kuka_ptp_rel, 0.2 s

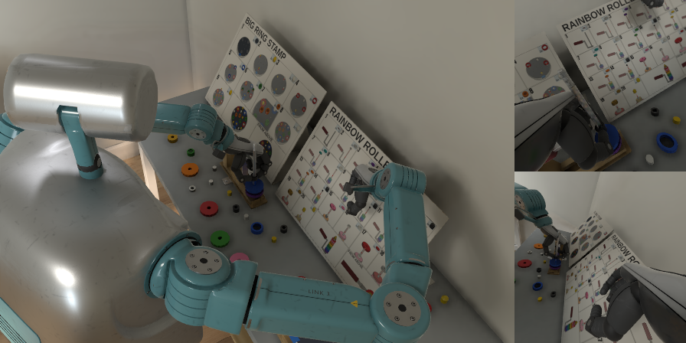R joints 81 60 -73 97 100 -57 1, 520 -230 1003, -18 26 -95, 82 57 0, 12, tips 17 28 106, 17 67 107, 6 43 74. L joints 61 33 -71 98 47 -54 50, 521 47 874, -11 -29 -95, -94 34 1, 5, tips 18 -32 106, 18 -60 108, 6 -44 68. Torso joints 310. Base. Camera -254 -628 1975, 53 45 -72, 66 -75 1

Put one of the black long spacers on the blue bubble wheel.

L: PTP_REL {A1 -1.58, A2 -0.59, A3 -0.48, A4 -1.98, A5 -1.19, A6 2.11, A7 -0.67}
L: GRIP(2.8)
L: SET_index({index_x 0.3, index_y -1.8, index_z 1.2})
